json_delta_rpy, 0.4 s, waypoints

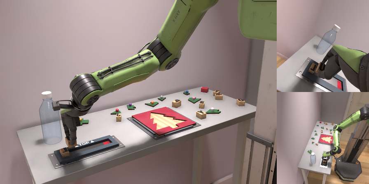R 339 -497 70, 7 -5 -100, -8 -100 4, 18, tips 15 23 124, 15 68 125, 6 45 62, -10 43 56. Base. Camera 602 271 491, -54 -77 -33, -81 58 -3

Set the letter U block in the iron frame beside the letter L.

{"arm": {"position": {"x": -2.4, "y": -1.4, "z": -0.3}, "rotation": {"roll": 0.2, "pitch": -0.1, "yaw": 0.0}, "grip": 0.03, "thumb": {"thumb_x": 0.4, "thumb_y": 11.6, "thumb_z": -2.2}, "index": {"index_x": 1.6, "index_y": -12.3, "index_z": -3.0}, "middle": {"middle_x": 0.0, "middle_y": 0.1, "middle_z": -0.1}, "ring": {"ring_x": 0.0, "ring_y": 0.2, "ring_z": 0.1}}, "base": {"forward": -0.1, "left": 0.0, "turn_left": -0.2}}
